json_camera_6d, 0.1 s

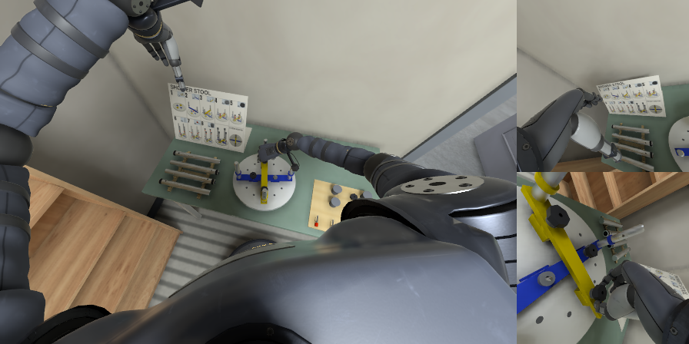R 31 -62 864, -9 11 99, -97 22 -11, 14, tips 12 27 124, 17 67 126, 7 45 69, -10 40 63, -22 41 56. L -211 -263 457, 0 47 88, 34 83 -44, 96, tips 15 12 123, 21 -106 124, 4 -106 125, -13 -107 122, -28 -104 102. Base. Head -20 62. Camera 820, 0 -47 -88
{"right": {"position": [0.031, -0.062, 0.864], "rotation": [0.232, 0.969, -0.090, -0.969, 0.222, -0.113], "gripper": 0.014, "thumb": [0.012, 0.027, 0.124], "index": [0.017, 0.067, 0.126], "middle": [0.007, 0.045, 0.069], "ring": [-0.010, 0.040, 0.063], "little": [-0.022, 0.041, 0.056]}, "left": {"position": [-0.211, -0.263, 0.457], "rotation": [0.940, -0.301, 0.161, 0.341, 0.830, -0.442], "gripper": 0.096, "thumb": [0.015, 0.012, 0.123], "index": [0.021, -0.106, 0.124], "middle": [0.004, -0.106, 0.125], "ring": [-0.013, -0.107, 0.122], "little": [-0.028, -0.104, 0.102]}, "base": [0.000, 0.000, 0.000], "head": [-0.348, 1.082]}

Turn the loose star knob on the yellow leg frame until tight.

{"right": {"position": [0.031, -0.062, 0.864], "rotation": [0.230, 0.969, -0.092, -0.969, 0.219, -0.117], "gripper": 0.018, "thumb": [0.017, 0.022, 0.124], "index": [0.014, 0.070, 0.125], "middle": [0.007, 0.044, 0.069], "ring": [-0.010, 0.040, 0.063], "little": [-0.021, 0.041, 0.055]}, "left": {"position": [-0.211, -0.263, 0.457], "rotation": [0.940, -0.301, 0.161, 0.341, 0.830, -0.442], "gripper": 0.096, "thumb": [0.015, 0.012, 0.123], "index": [0.021, -0.106, 0.124], "middle": [0.004, -0.106, 0.125], "ring": [-0.013, -0.107, 0.122], "little": [-0.028, -0.104, 0.102]}, "base": [0.000, 0.000, 0.000], "head": [-0.345, 1.081]}
